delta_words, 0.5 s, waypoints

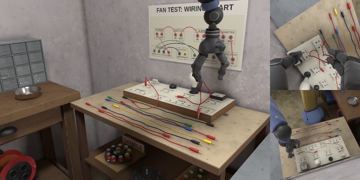R 324 298 1023, 0 100 0, -98 0 -22, 80, tips 0 -52 176, 15 51 178, -15 50 178. Base. Camera 496, -1 32 95, 100 4 0

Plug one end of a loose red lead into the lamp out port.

R left 8 up 2 away 44 ccw 8 close 31t500518482i500483482m500483481 B500500500
